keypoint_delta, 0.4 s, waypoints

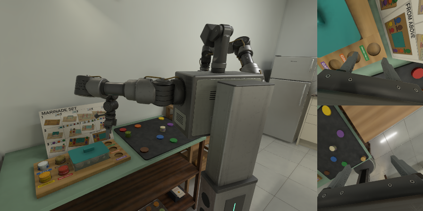R 377 223 1310, 0 100 0, 95 0 31, 110. L -328 521 974, -14 99 -1, -6 0 100, 66. Base. Camera 1402, 1 30 95, 100 -3 0

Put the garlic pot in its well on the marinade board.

R500500500500500500500500500 L624506591513501500513501500 B500500500
